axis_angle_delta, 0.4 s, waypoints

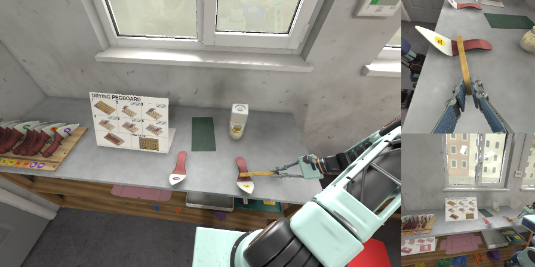R 412 -180 36, 12 71 -69, 94 14 31, 13. Base. Head 6 49. Camera -2 143 761, 66 7 -75, 10 -99 0

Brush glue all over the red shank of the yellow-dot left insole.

position: 2.7 -2.1 1.1; rotation: -0.25 0.97 -0.07 6.1; gripper: 0.9
base: 0.0 0.0 0.0
head: -0.2 -0.1
